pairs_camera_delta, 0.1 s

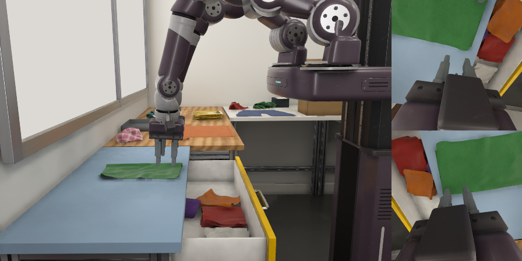R -88 72 1094, -4 100 1, -100 -4 -4, 30. L -87 88 966, -5 95 30, 100 5 0, 34. Base. Camera 1136, -1 -98 -19

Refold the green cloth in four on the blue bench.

R: position x=+17 y=+1 z=+8 rotation rx=-0.1 ry=+0.8 rz=+0.3 | L: position x=+12 y=+4 z=+22 rotation rx=-2.0 ry=-0.4 rz=-0.6 | base forward=+0 left=+0 turn_left=+0.0
